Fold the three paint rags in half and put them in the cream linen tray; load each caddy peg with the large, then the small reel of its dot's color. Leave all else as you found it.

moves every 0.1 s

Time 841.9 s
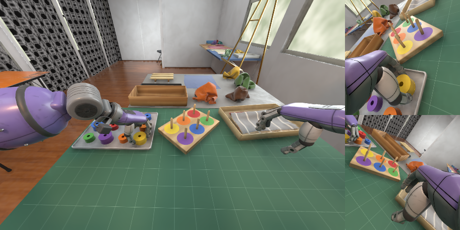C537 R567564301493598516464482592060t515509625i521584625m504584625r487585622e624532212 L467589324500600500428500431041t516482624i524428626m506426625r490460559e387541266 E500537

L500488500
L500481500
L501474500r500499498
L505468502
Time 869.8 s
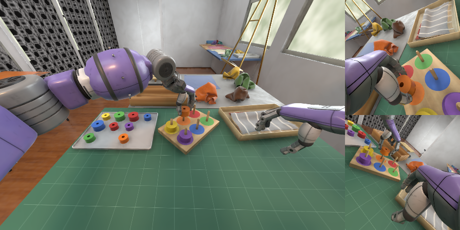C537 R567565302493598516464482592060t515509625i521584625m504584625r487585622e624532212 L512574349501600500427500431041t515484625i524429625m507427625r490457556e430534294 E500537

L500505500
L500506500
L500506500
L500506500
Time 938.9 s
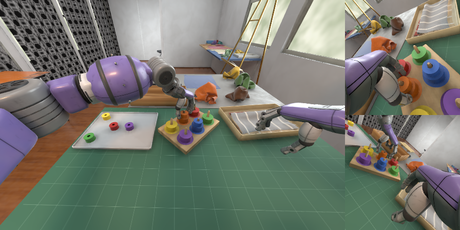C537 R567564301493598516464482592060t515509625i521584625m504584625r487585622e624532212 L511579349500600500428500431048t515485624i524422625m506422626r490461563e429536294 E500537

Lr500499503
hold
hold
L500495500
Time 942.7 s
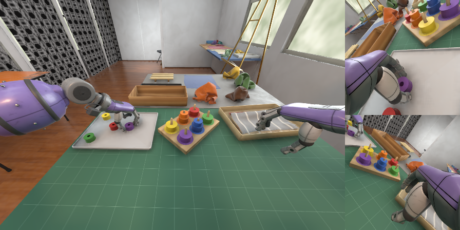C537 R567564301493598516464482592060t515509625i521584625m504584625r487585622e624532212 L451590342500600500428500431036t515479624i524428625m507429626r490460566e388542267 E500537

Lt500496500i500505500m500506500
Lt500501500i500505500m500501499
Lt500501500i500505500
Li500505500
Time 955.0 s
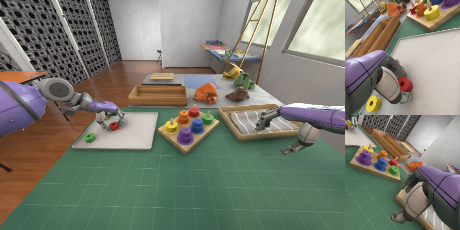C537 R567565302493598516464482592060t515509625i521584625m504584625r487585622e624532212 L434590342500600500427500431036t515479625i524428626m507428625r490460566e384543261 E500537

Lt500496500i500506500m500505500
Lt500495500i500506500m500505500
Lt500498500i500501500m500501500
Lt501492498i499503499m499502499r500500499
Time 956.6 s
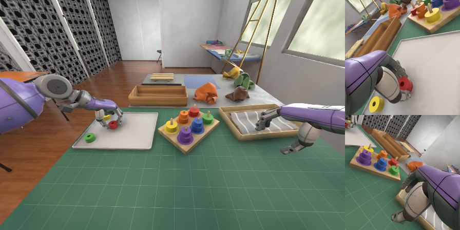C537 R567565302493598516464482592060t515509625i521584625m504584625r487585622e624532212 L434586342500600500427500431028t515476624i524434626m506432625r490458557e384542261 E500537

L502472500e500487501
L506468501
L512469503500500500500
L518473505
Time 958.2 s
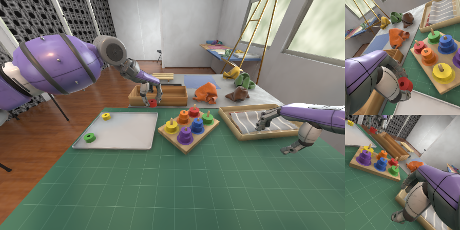C537 R567565302493598516464482592060t515509625i521584625m504584625r487585622e624532212 L480566352500600500427500431028t515476624i524434626m506432625r490458556e409531286 E500537

L535500508
L534501507
L535500508
L535499508
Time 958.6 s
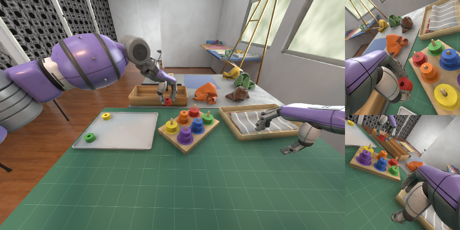C537 R567565302494598516464482592060t515509625i521584625m504584625r487585622e624532212 L495566356500600500427500431028t515476624i524434626m506432625r490458556e422530292 E500537

L534500507
L535500508
L534500508e532495506
L533500507
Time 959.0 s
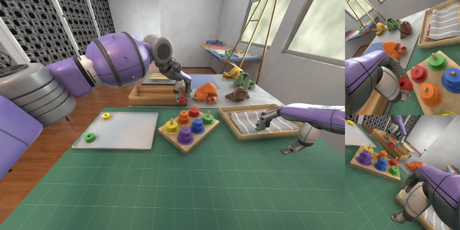C537 R567565302493598516464482592060t515509625i521584625m504584625r487585622e624532212 L510566359500600500427499431028t515476624i524434626m506432625r490458556e437529295 E500537

L531500507
L527503506
L522505505
L515506504
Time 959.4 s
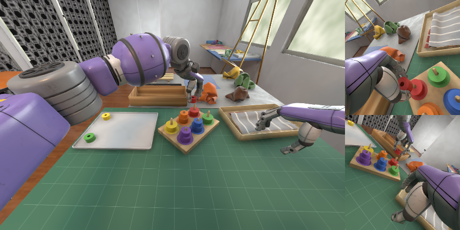C537 R566565302493598516464482592060t515509625i521584625m504584625r487585622e624532212 L522567362500600500427500431028t515476624i524434626m506432625r490458556e450529296 E500537

L509504502
hold
L500501500501500499500
hold
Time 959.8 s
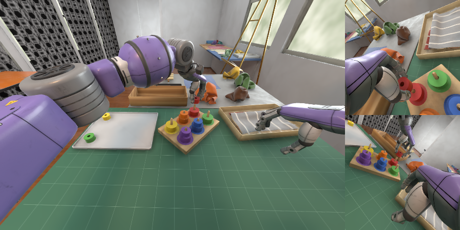C537 R566565302493598516464482592060t515509625i521584625m504584625r487585622e624532212 L525568362500600500427500431028t515476624i524434626m506432625r490458556e452530296 E500537

L500500500
L501500500
L501502499
L500504499499499501500
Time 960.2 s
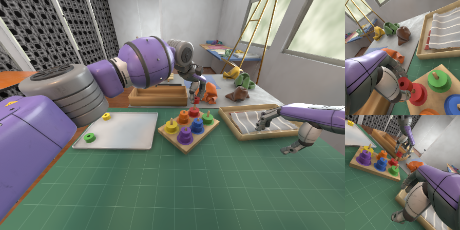C537 R567565302493598516464482592060t515509625i521584625m504584625r487585622e624532212 L525569362501600501427501431028t515476624i524434626m506432625r490458556e452530296 E500537

L500505500
L500506500500500500500
L500506500
L500505500
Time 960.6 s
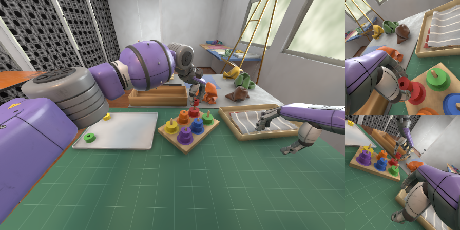C537 R567565302493598516464482592060t515509625i521584625m504584625r487585622e624532212 L525571362500600500428500431028t515476624i524434626m506432625r490458556e452531296 E500537

L500506500
L500506500
L500506500
L500506499
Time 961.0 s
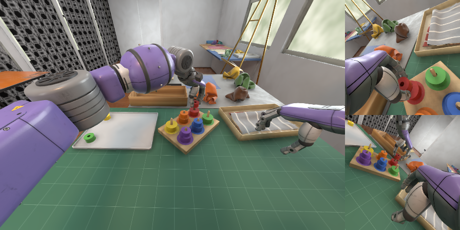C537 R567565302493598516464482592060t515509625i521584625m504584625r487585622e624532212 L525574362500600500428500431028t515476624i524434626m506432625r490458556e452533297 E500537

L500506500
L500506500
L500505500
L500505500
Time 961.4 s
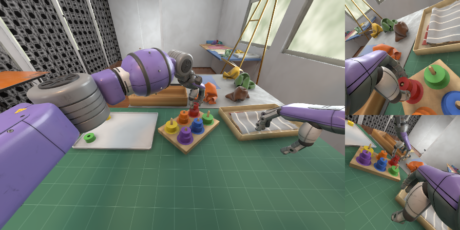C537 R567565302493598516464482592060t515509625i521584625m504584625r487585622e624532212 L525576362500600500428500431028t514476624i524434626m506432625r490458556e451534297 E500537

L500506500
L500506500
L500505500
L500503500t503485497i498509498m501508497r500499499
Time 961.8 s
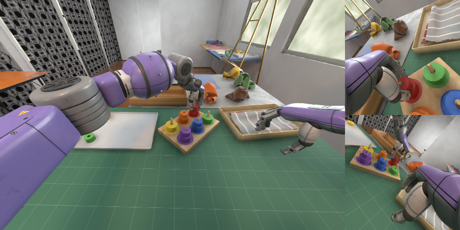C537 R567565302493598516464482592060t515509625i521584625m504584625r487585622e624532212 L525578362500600500428500431028t514476624i524434626m506432625r490458556e451535297 E500537

L500502500
hold
hold
Lt501491498i499505498m500504498
Lt500498500i500501500m500501500
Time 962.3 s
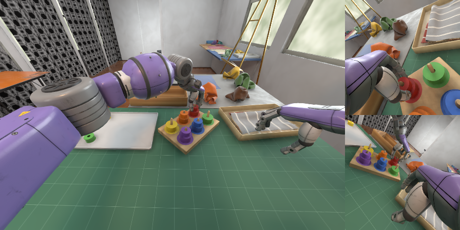C537 R567565302493598516464482592060t515509625i521584625m504584625r487585622e624532212 L525579362500600500428500431029t515476625i524434626m507432625r490457556e451535297 E500537

Lt500501500i500499500m500499500
Lt500502500i500499500m500499500
Lt500502500i500498500m500498500
Lt500502500i500497500m500498500
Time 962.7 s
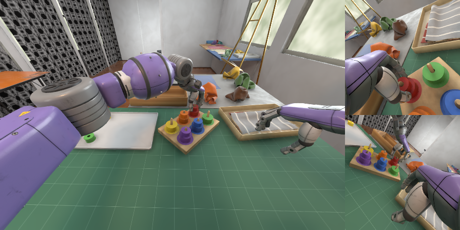C537 R567565302493598516464482592060t515509625i521584625m504584625r487585622e624532212 L525579362500600500428500431034t515479625i524431626m507430625r490457556e451535297 E500537

Lt500506500i500491500m500493500r500501503
Li500490500m500492500r500503506
Li500493500r500502507
Lm499497500r500502506
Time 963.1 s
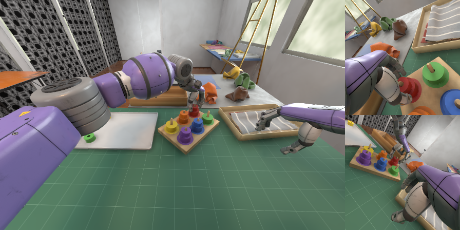C537 R567565302493598516464482592060t515509625i521584625m504584625r487585622e624532212 L525579362500600500428500431048t514484625i524422626m507422625r490459562e451536297 E500537

Lr500500504
Lr500500503
hold
hold
L500495500
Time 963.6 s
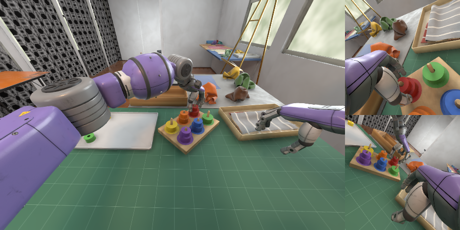C537 R567565302493598516464482592060t515509625i521584625m504584625r487585622e624532212 L525579362500600500428500431048t514485625i524422626m506421625r490460566e451536297 E500537

L499488499e499490500
L498481499
L495477499
L489479496
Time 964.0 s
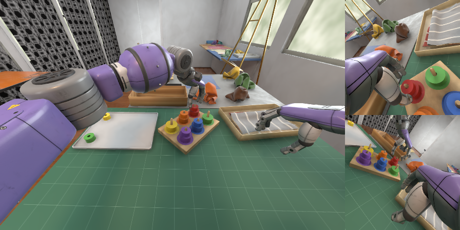C537 R567565302493598516464482592060t515509625i521584625m504584625r487585622e624532212 L524573362500600500428500431048t514485625i524422626m506421625r490460566e450531297 E500537

L483484494
L478491493
L475496492
L472499490
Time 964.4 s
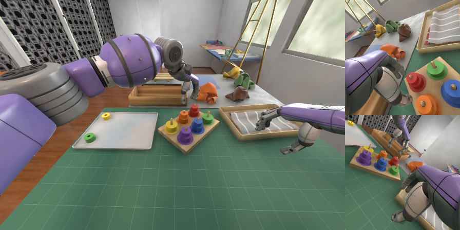C537 R567565302493598516464482592060t515509625i521584625m504584625r487585622e624532212 L515567359500600500428500431048t514485625i524422626m506421625r490460566e440529296 E500537

L470499489e467498494
L468499489e468497493
L467499489e468500491
L464499488e465501488
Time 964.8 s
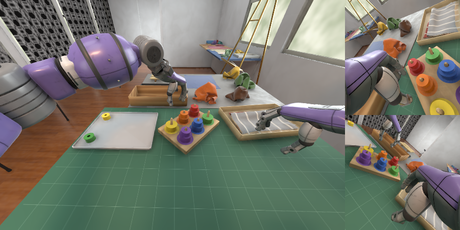C537 R567565302493598517464482592060t515509625i521584625m504584625r487585622e624532212 L501566354500600501428500431048t514485625i524422626m506421625r490460566e424529292 E500537

L464500488499501500500
L464500488
L464499488
L464499488
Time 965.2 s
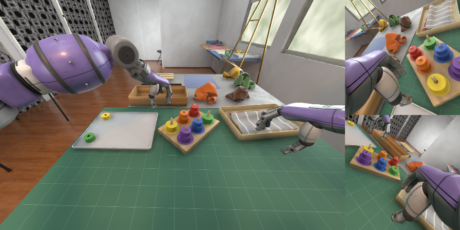C537 R567564301493598517464482592060t515509625i521584625m504584625r487585622e624532212 L485566349500600500427500431048t514485625i524422626m506421625r490460566e410530286 E500537

L465500488
L466500489e474501481
L466500489e476499480
L467500488
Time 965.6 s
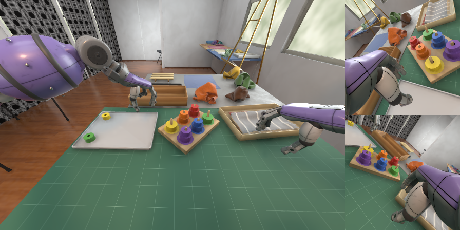C537 R567565302493598516464482592060t515509625i521584625m504584625r487585622e624532212 L469566344500600500427500431048t514485625i524422626m506421625r490460566e398531277 E500537

L466501488
L465503489
L464502488
L465503488
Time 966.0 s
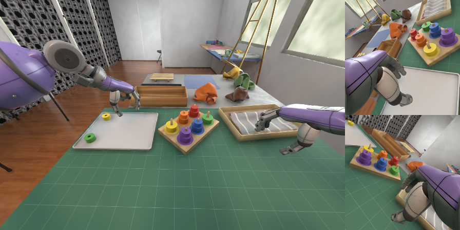C537 R566565302493598516464482592060t515509625i521584625m504584625r487585622e624532212 L454567338500600500427500431048t514485625i524422626m506421625r490460566e388534268 E500537

L465504488
L465504489
L465505489
L467506488
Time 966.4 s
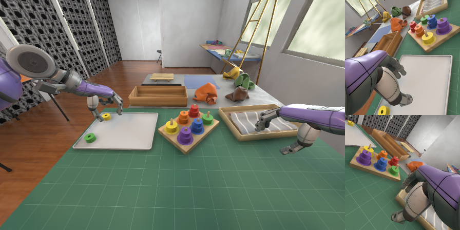C537 R567565302493598516464482592060t515509625i521584625m504584625r487585622e624532212 L438569333500600500427500431048t514485625i524422626m506421625r490460566e381536257 E500537

L469506489
L471507490
L472508491
L475509492
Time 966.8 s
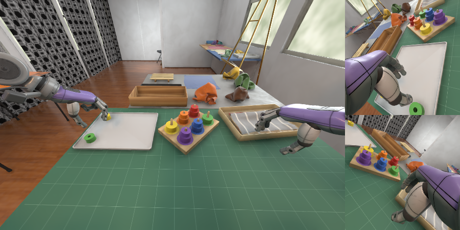C537 R567565302493598516464482592060t515509625i521584625m504584625r487585622e624532212 L425572329500600500427500431048t514485625i524422626m506421625r490460566e377537248 E500537

L478512493
L482520494
L486528495
L492529497
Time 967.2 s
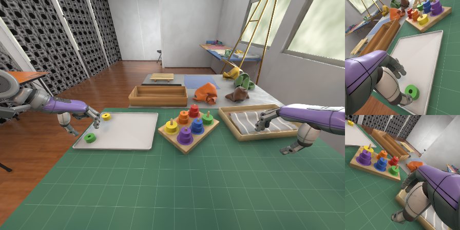C537 R567565302493598516464482592060t515509625i521584625m504584625r487585622e624532212 L417581326500600500427500431048t514485625i524422626m506421625r490460566e375539242 E500537

L498525500
L500520500
L500515500e499498499
L500507500e500497501
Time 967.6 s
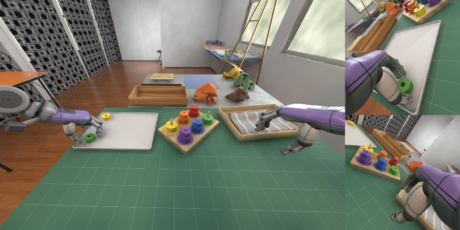C537 R567565302493598516464482592060t515509625i521584625m504584625r487585622e624532212 L416590326500600499427500431048t514485625i524422626m506421625r490460566e375539241 E500537

L500501500
hold
hold
Lt501497500i500504500m500503500
Lt501494500i500506500m500505500
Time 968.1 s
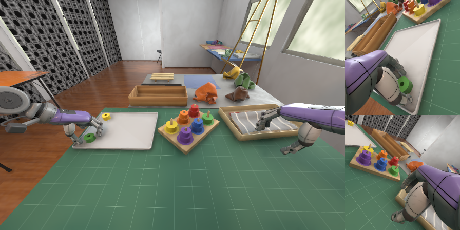C537 R567565302493598516464482592060t515509625i521584625m504584625r487585622e624532212 L416590326500600500427500431047t515484625i524422626m506422625r490460566e374539241 E500537

Li500506500m500505500
Lt500495500i500507500m500505500
Lt500496500i500507500m500505500
Lt500496500i500507500m500505500
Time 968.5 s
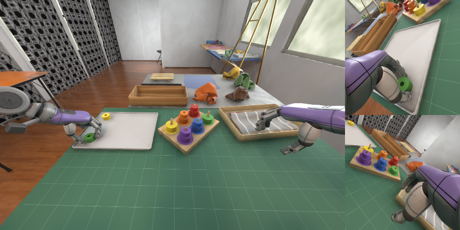C537 R567565302493598516464482592060t515509625i521584625m504584625r487585622e624532212 L416590326500600500427500431033t515478625i524431626m506428625r490460566e374539241 E500537

Lt500495500i500507500m500505500
Lt500500499i499502500m500505500
Lt500496499i499504499m500501499
Lt501490498i499506498m500502499r500500499
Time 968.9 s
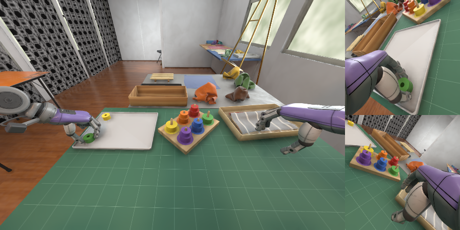C537 R567565302493598516464482592060t515509625i521584625m504584625r487585622e624532212 L416590326500600500427500431031t515479625i524434626m506432626r490460566e374539241 E500537

Lt501484497i499508498m500504498r500500497
hold
Lt501485497i499508498m500505498r500500497
Lm500506498r500500497
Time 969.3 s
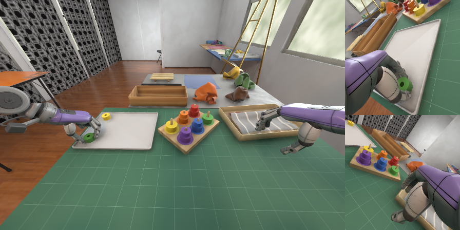C537 R567565302493598516464482592060t515509625i521584625m504584625r487585622e624532212 L416590326500600500427500431028t515477624i524434626m506432625r490460563e374539241 E500537

hold
Li498509497r500500497
hold
L500499500t502485496r500499497
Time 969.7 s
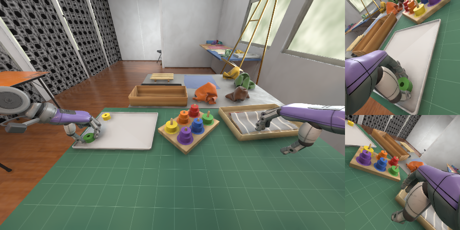C537 R567565302493598516464482592060t515509625i521584625m504584625r487585622e624532212 L416590326500600500427500431028t514477625i524435626m506432625r490459559e374539241 E500537

L500495500
L500489500
L500482500t502486497r500499499
L500476500
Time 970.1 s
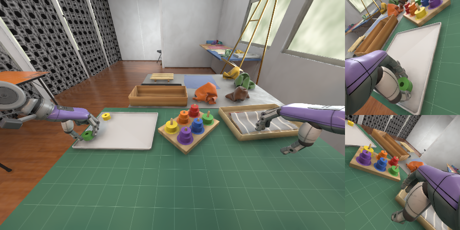C537 R567565302493598516464482592060t515509625i521584625m504584625r487585622e624532212 L416587326500600500427500431028t515476624i524435626m506432625r490458557e374538241 E500537

L504469501501499500500
L509467502
L515472503
L521478504
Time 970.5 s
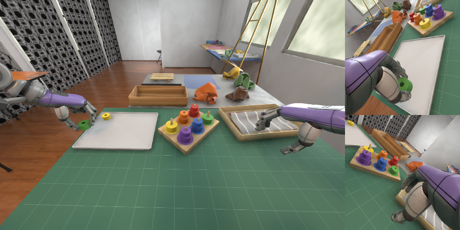C537 R567565302493598516464482592060t515509625i521584625m504584625r487585622e624532212 L420572327500600501428501431028t515477624i524435626m506432625r490458557e375536244 E500537

L529483505r500499499
L534487506
L534492507e509494521
L534497507
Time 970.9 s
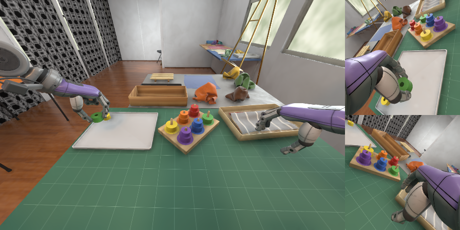C537 R567564301493598516464482592060t515509625i521584625m504584625r487585622e624532212 L434566329500600500428500431028t515477624i524435626m506432625r490457556e378534252 E500537

L533499507
L534501506
L534501506
L535500507
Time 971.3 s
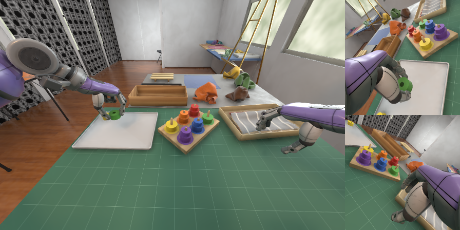C537 R567564301493598517464482592060t515509625i521584625m504584625r487585622e624532212 L447566331500600500428500431028t515477624i524435626m506432625r490457556e384533261 E500537

L535500507
L534500507e517496522
L534500507e518494521
L535500507e519496521
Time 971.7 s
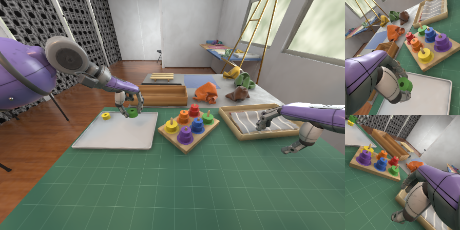C537 R567564301493598516464482592060t515509625i521584625m504584625r487585622e624532212 L464566335500600500428500431028t515477624i524435626m506432625r490457556e391532271 E500537

L535500506e521496521
L535500506t503485497
L534499507
L536501507
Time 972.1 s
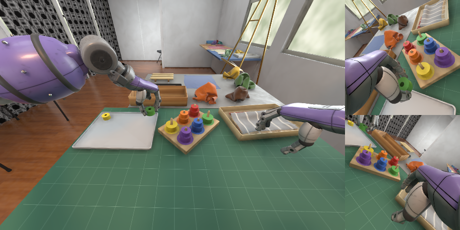C537 R567564301493598516464482592060t515509625i521584625m504584625r487585622e624532212 L479566338500600500428500431028t516477624i524435626m506432625r490457556e401531280 E500537

L536500507
L535500507
L534500506e527493515
L535500507t501484496
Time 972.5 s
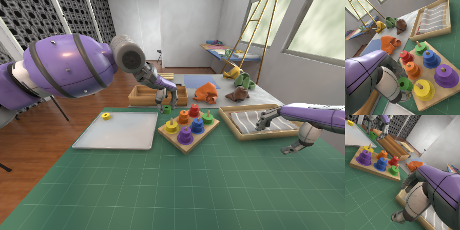C537 R567564301494598516464482592060t515509625i521584625m504584625r487585622e624532212 L495566341500600500428500431028t516477624i524434626m506432625r490457556e413529287 E500537

L535500507
L534501507
L534500506
L534499506
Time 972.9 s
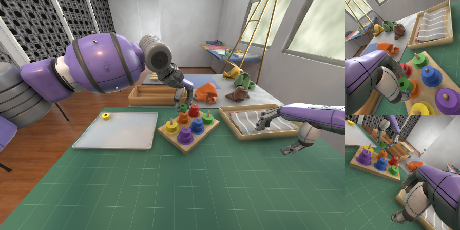C537 R567565302493598516464482592060t515509625i521584625m504584625r487585622e624532212 L510566344500600500428500431028t515476624i524434626m506432625r490457556e427528293 E500537

L534499506
L534500507e532497506
L533500507e534495505
L532500506
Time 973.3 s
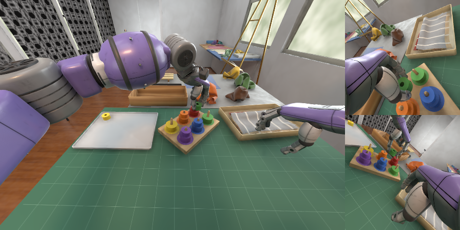C537 R567564301494598516464482592060t515509625i521584625m504584625r487585622e624532212 L525566346500600500428500431028t515476624i524434626m506432625r490457556e442527296 E500537

L528503505
L525505505
L518505504
L512505502
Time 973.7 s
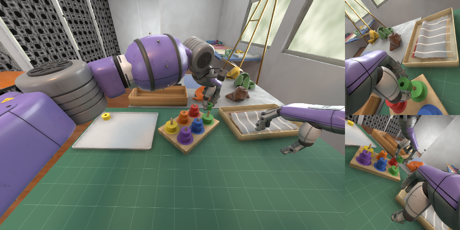C537 R566565302493598516464482592060t515509625i521584625m504584625r487585622e624532212 L536568348500600500428500431028t515476624i524434626m506432625r490457556e453528296 E500537

L506504501
hold
hold
hold
hold
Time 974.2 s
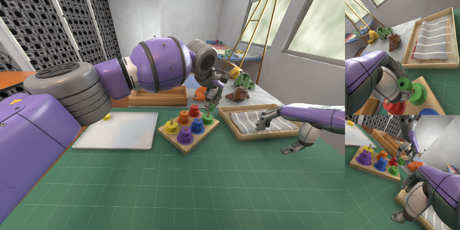C537 R567565302493598516464482592060t515509625i521584625m504584625r487585622e624532212 L538569349500600501428500431028t515476624i524434626m506432625r490457556e455529296 E500537

L500502500499501500500
L500504499
L500505499
L499506500
